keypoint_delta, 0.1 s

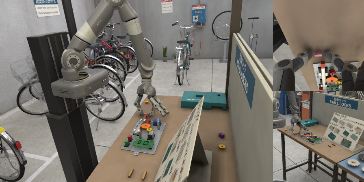R -2 573 1048, -11 97 -22, 89 0 -45, 32, tips 0 -29 176, 30 125 157, 0 26 178, -30 125 157. Base. Camera 599, -4 38 93, 99 10 0

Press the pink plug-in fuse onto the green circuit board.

R500500500496499502504499498t500500500i500500500m500500500r500500500 B500500500
